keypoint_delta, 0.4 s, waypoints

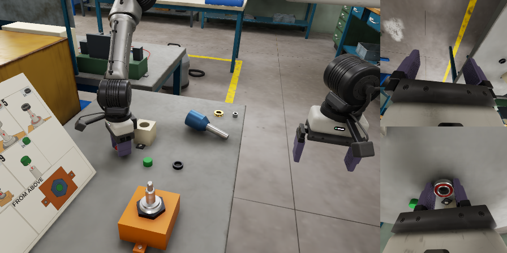R -181 498 666, 0 100 0, -53 0 85, 41. L 293 351 458, 0 100 0, -97 0 23, 94. Camera 1319, 2 53 85, 100 -4 0

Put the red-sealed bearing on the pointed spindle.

R550396390496499509506499493 L500500500
